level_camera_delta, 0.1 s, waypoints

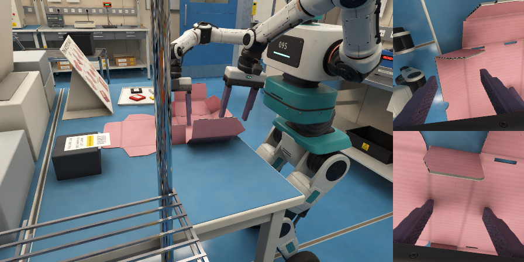R -66 413 886, 8 93 -35, 97 0 23, 89. L 140 356 839, -16 99 5, -96 -14 -25, 78. Base. Camera 431, 1 45 89, 100 -3 0

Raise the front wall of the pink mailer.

R504516501501499500501 L490535591506497527500 B500500500
